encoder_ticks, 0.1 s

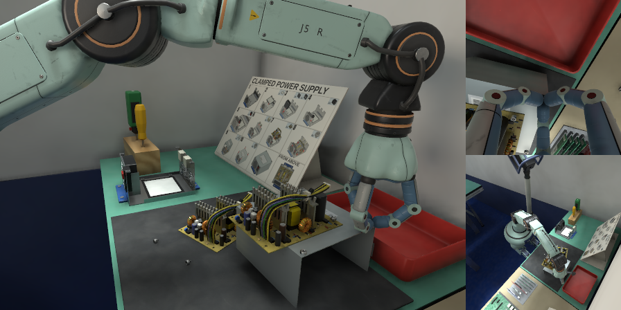R joints 22 44 45 5 78 76, 607 -236 82, 0 0 -100, -15 -99 0, 4, tips 0 -9 131, 9 5 131, -9 5 132. Torso joints 93. Base. Camera 247 -522 330, 39 87 -31, 91 -41 1
2296,2554,2565,2101,2938,2915,4,0,-9,131,9,5,131,-9,5,132,93,0,0,2048

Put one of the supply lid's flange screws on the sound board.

2296,2551,2558,2101,2948,2915,0,0,-8,131,7,4,130,-5,3,129,93,0,0,2048
